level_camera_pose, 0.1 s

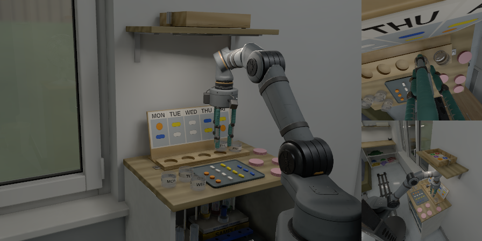R 156 396 1240, 0 100 0, 52 0 86, 44. Base. Camera 1253, 1 25 97, 100 -2 0
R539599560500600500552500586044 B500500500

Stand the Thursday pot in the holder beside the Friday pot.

R539601560500600500552500586042
